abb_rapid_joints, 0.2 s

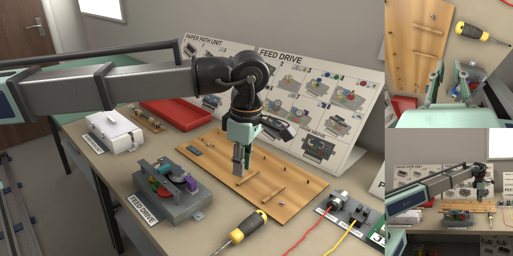R joints 43 95 150 151 0 -96 -151, 599 -520 115, -1 1 -100, -95 -30 0, 22. Torso joints 634. Base. Camera 203 -847 512, 54 68 -50, 77 -63 -4
MoveAbsJ [43.4,95.1,150.4,151.1,0.1,-95.7,-150.9], vmax, fine, tool0;
g_MoveTo 21.8;
Set_torso [634.1];
Set_base [0.0,0.0,0.0];

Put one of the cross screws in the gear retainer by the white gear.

MoveAbsJ [44.0,94.3,177.5,178.2,0.0,-94.1,-156.9], vmax, fine, tool0;
Set_base [0.0,0.1,0.0];
